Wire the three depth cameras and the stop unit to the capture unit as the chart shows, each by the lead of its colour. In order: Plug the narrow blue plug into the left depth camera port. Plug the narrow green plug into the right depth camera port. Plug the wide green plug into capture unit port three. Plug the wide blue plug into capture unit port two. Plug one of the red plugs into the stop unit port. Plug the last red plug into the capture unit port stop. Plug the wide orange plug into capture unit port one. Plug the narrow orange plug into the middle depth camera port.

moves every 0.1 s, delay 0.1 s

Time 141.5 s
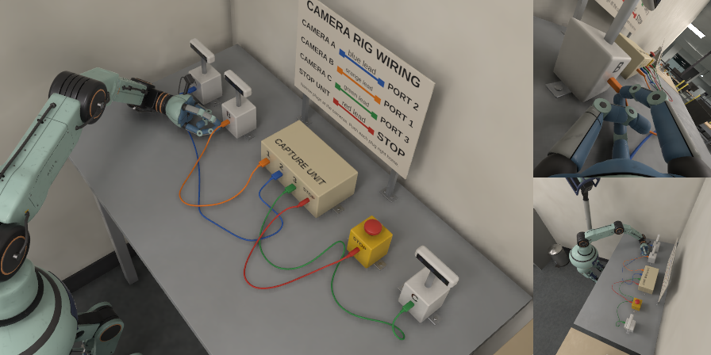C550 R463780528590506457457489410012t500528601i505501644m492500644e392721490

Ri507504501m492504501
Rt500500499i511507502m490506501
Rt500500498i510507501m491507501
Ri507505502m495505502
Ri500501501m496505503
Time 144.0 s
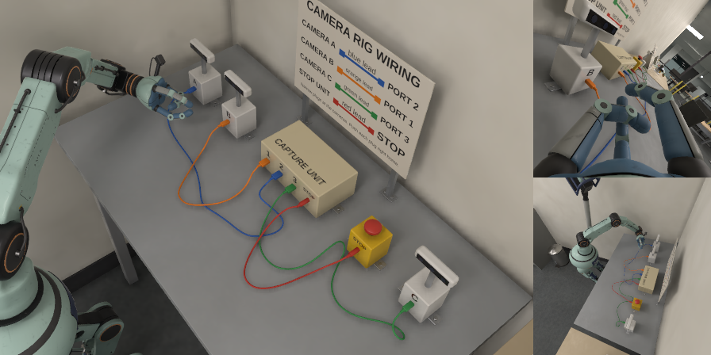C550 R445760526590506457458489410021t500528602i512507646m488507647e383701486

R487478484t500500501
R493488491
hold
hold
hold
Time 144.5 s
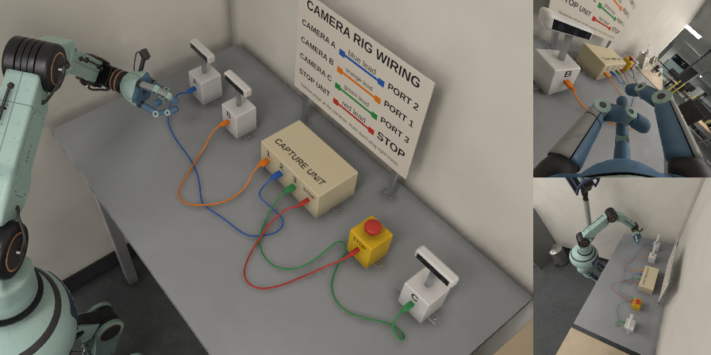C550 R439751518590506457458489410021t500528602i512507646m488507647e380689481

Rt500500499
hold
Rt500500499
hold
hold
Rt500500501
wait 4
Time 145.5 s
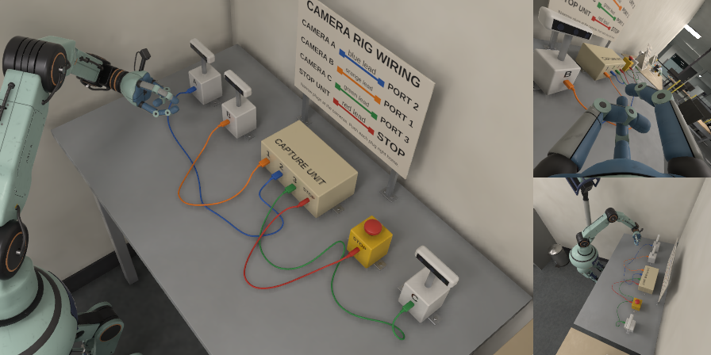C550 R439751518590506457457489410021t500528602i512507646m488507647e380690481

Rt500500499
hold
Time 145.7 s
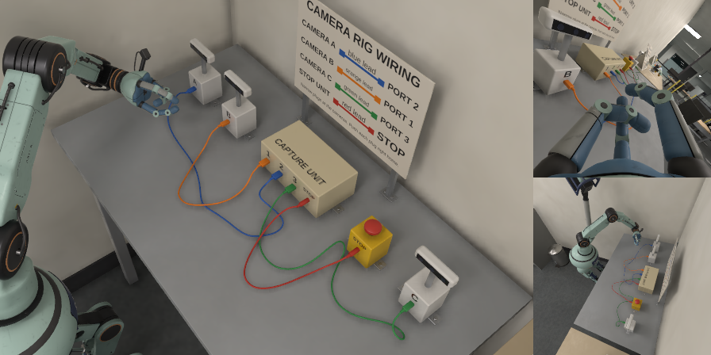C550 R439751518590506457457489410021t500528602i512507646m488507647e380690481

hold
hold
hold
Rt500500501
hold
hold
hold
hold
Rt500500499
hold
hold
hold
hold
Rt500500501
done
